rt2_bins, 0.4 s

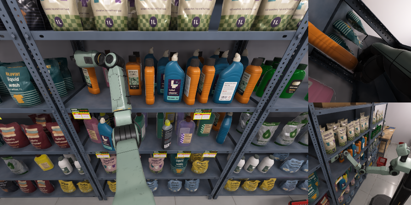R 852 393 1366, 89 44 4, -44 90 0, 36, tips 21 29 148, 31 85 150, 9 84 150, -13 52 67. Base. Head 0 31. Camera 121 1 1512, 85 0 -52, 0 -100 0

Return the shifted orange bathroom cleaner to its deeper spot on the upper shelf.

0 128 128 126 128 128 128 171 129 107 134 130 140 131 129 139 131 128 128 128 128 128 128 128 128
